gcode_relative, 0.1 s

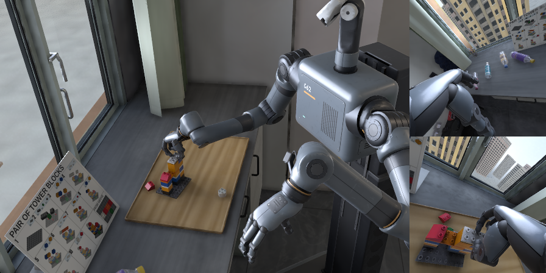R 472 -442 131, 0 2 -100, 37 -93 -2, 7, tips 17 28 108, 25 60 109, 6 44 68, -13 41 60. L 511 326 424, 0 0 -100, -100 0 0, 96, tips 17 13 122, 29 -106 123, 6 -107 125, -18 -107 121. Base. Camera 899 954 1240, -31 -76 -58, -91 42 -7

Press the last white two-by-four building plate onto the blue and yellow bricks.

T1 G91 G1 X0.2 Y0.7 Z0.0 A0.0 B0.0 C0.0 S0.0
